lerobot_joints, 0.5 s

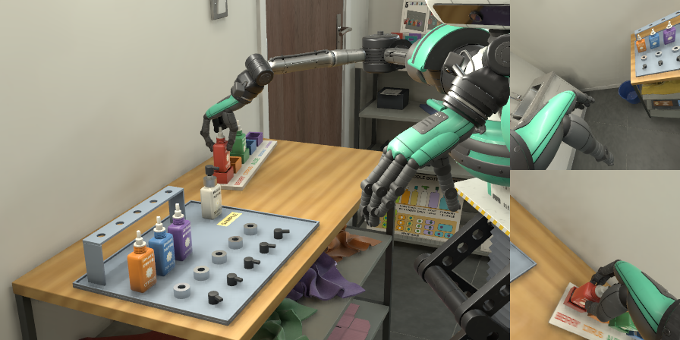R joints 70 83 -64 99 59 -63 50, 536 -484 104, 0 0 -100, 89 -46 0, 26, tips 15 25 124, 24 65 126, 6 67 124, -10 42 56, -22 42 51. L joints 1 70 47 133 80 -101 28, 370 363 274, 0 0 -100, -100 0 0, 96, tips 15 12 123, 21 -106 124, 4 -106 125, -13 -107 122, -28 -104 102. Torso joints 230. Base. Camera 694 1148 636, -14 -93 -34, -99 16 -3
{"right_j1.pos": 70.4, "right_j2.pos": 82.8, "right_j3.pos": -64.3, "right_j4.pos": 98.9, "right_j5.pos": 59.1, "right_j6.pos": -62.7, "right_j7.pos": 49.7, "right_grip.pos": 27, "right_thumb_x.pos": 14.5, "right_thumb_y.pos": 25.0, "right_thumb_z.pos": 124.2, "right_index_x.pos": 23.8, "right_index_y.pos": 65.4, "right_index_z.pos": 125.6, "right_middle_x.pos": 6.1, "right_middle_y.pos": 66.6, "right_middle_z.pos": 124.5, "right_ring_x.pos": -9.7, "right_ring_y.pos": 42.2, "right_ring_z.pos": 56.3, "right_little_x.pos": -21.8, "right_little_y.pos": 41.5, "right_little_z.pos": 50.7, "left_j1.pos": 1.0, "left_j2.pos": 69.6, "left_j3.pos": 47.3, "left_j4.pos": 133.2, "left_j5.pos": 80.3, "left_j6.pos": -100.9, "left_j7.pos": 27.6, "left_grip.pos": 100, "left_thumb_x.pos": 15.0, "left_thumb_y.pos": 12.0, "left_thumb_z.pos": 123.1, "left_index_x.pos": 21.1, "left_index_y.pos": -105.7, "left_index_z.pos": 124.2, "left_middle_x.pos": 3.9, "left_middle_y.pos": -106.2, "left_middle_z.pos": 125.3, "left_ring_x.pos": -12.6, "left_ring_y.pos": -106.9, "left_ring_z.pos": 121.5, "left_little_x.pos": -28.1, "left_little_y.pos": -104.4, "left_little_z.pos": 102.2, "t1.pos": 229.7, "forward.pos": 0.0, "left.pos": 0.0, "turn_left.pos": 0.0}

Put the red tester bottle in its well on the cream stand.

{"right_j1.pos": 67.7, "right_j2.pos": 82.2, "right_j3.pos": -65.6, "right_j4.pos": 98.2, "right_j5.pos": 56.9, "right_j6.pos": -59.2, "right_j7.pos": 51.8, "right_grip.pos": 11, "right_thumb_x.pos": 18.7, "right_thumb_y.pos": 57.6, "right_thumb_z.pos": 112.1, "right_index_x.pos": 21.2, "right_index_y.pos": 47.2, "right_index_z.pos": 119.5, "right_middle_x.pos": 5.5, "right_middle_y.pos": 53.0, "right_middle_z.pos": 118.9, "right_ring_x.pos": -9.8, "right_ring_y.pos": 42.0, "right_ring_z.pos": 56.5, "right_little_x.pos": -21.2, "right_little_y.pos": 40.8, "right_little_z.pos": 51.1, "left_j1.pos": 1.0, "left_j2.pos": 69.7, "left_j3.pos": 47.3, "left_j4.pos": 133.2, "left_j5.pos": 80.3, "left_j6.pos": -100.8, "left_j7.pos": 27.6, "left_grip.pos": 100, "left_thumb_x.pos": 15.0, "left_thumb_y.pos": 12.0, "left_thumb_z.pos": 123.1, "left_index_x.pos": 21.1, "left_index_y.pos": -105.7, "left_index_z.pos": 124.2, "left_middle_x.pos": 3.9, "left_middle_y.pos": -106.2, "left_middle_z.pos": 125.3, "left_ring_x.pos": -12.6, "left_ring_y.pos": -106.9, "left_ring_z.pos": 121.5, "left_little_x.pos": -28.2, "left_little_y.pos": -104.4, "left_little_z.pos": 102.2, "t1.pos": 229.8, "forward.pos": 0.0, "left.pos": 0.0, "turn_left.pos": 0.0}
